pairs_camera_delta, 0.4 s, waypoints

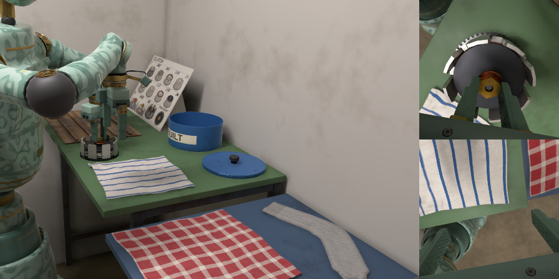R -259 -29 1123, -7 94 32, 52 31 -80, 110. L -378 -9 1419, -7 94 32, 58 -23 78, 26. Base. Camera 537, 7 -94 -32

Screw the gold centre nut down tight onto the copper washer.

R: position x=+0 y=+0 z=+0 rotation rx=+0.0 ry=+0.0 rz=+0.0 | L: position x=+0 y=+1 z=-1 rotation rx=-3.5 ry=+48.3 rz=+16.4 grip=-26 | base forward=+0 left=+0 turn_left=+0.0
